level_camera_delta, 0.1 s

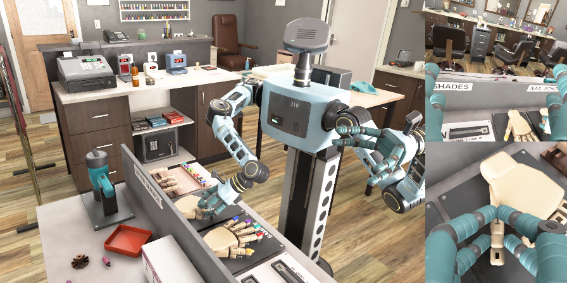R -19 651 864, -74 67 5, 7 0 100, 0, tips 19 -6 130, 19 7 130, -19 16 131, -19 -13 131. L 320 310 606, -96 7 -26, -27 -24 93, 112, tips 19 66 131, 19 -66 131, -19 -66 131, -19 66 131. Base. Camera 704, 1 42 91, 100 -1 0

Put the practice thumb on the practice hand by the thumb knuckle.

R500504500t500502499i500496499m500495498r500505498 L500500500500500500500 B500500500
